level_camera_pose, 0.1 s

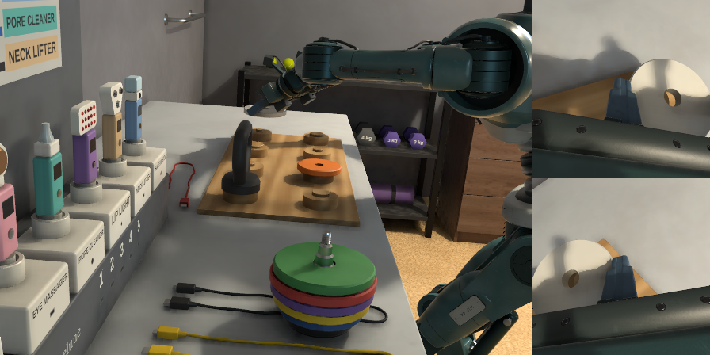R 57 326 1748, -65 62 45, 57 0 82, 0. L -17 328 1631, -65 62 44, 56 1 83, 0. Base. Camera 434, 2 30 95, 100 -6 0
R514582687435562545557500582000 L496582658435562544556501583000 B500500500

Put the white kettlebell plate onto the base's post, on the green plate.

R518568679432561541553502585000 L503568657437561548559498581000
